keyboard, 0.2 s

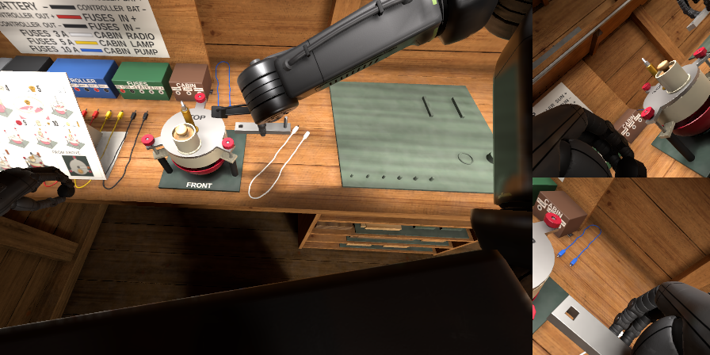R -6 393 360, 0 100 1, 3 -1 100, 19, tips 13 23 104, 20 55 105, 5 55 105, -9 35 47, -18 35 43. L -403 412 206, 16 90 39, -34 43 -84, 19, tips 12 -23 105, 19 -55 105, 5 -53 106, -9 -36 47, -18 -35 43. Base. Camera 1442, 0 87 50, 100 0 0

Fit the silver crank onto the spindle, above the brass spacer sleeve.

R> a43 r15 w16 x15 L> x15
